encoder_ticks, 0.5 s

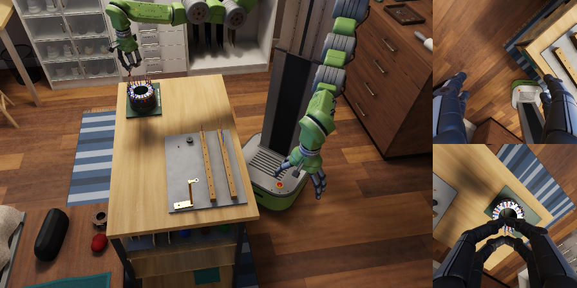R joints 35 38 56 10 131 133 -171, 543 -513 1073, -1 1 -100, -5 -100 -1, 0, tips 19 -5 145, 18 6 146, -18 4 145, -18 -5 145. L joints 14 49 20 40 126 140 -157, 654 345 1038, 0 0 -100, 0 -100 0, 126, tips 18 74 147, 18 -74 147, -18 -74 147, -18 74 147. Torso joints 777. Base. Camera 1329 492 1908, -55 -39 -74, -58 82 0
2443,2479,2686,2163,3539,3567,100,0,19,-5,145,18,6,146,-18,4,145,-18,-5,145,2202,2600,2279,2501,3479,3638,256,126,18,74,147,18,-74,147,-18,-74,147,-18,74,147,777,0,0,2048

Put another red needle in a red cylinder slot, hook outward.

2450,2456,2619,2204,3597,3472,125,0,19,20,129,18,-30,120,-18,-29,120,-18,29,121,2202,2600,2279,2501,3479,3638,256,126,18,74,147,18,-74,147,-18,-74,147,-18,74,147,778,0,0,2048
